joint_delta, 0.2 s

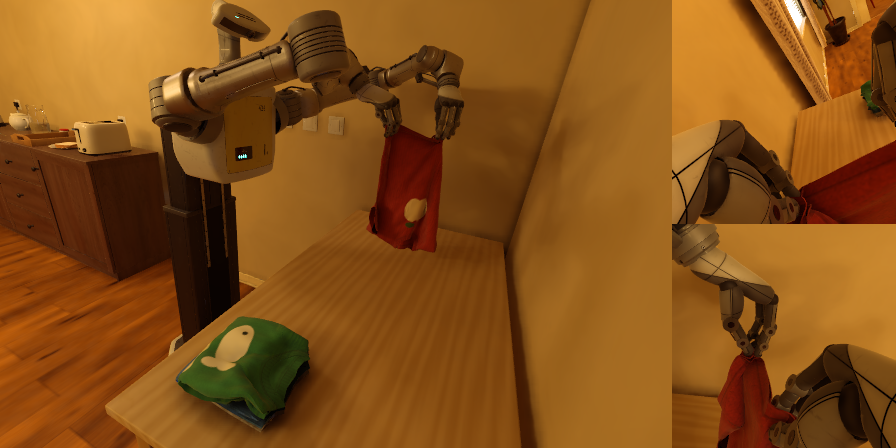R joints 109 22 -73 120 63 -100 144, 506 192 1222, 22 35 -91, 95 -31 11, 0, tips 19 50 132, 28 60 136, 7 58 135, -11 53 131. L joints 91 76 -66 99 123 -63 -19, 646 243 1222, -1 -9 -100, -45 89 -8, 0, tips 19 -50 132, 24 -63 136, 7 -60 135, -11 -55 131. Torso joints 742. Base. Camera 777 -768 1313, -37 84 -39, 90 43 8

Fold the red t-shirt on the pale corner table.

R488492491504503496517500t502522489i494481492m499491496r500500500 L485484499493507489478500t502477488i497520492m500508496r500500500 B500500500
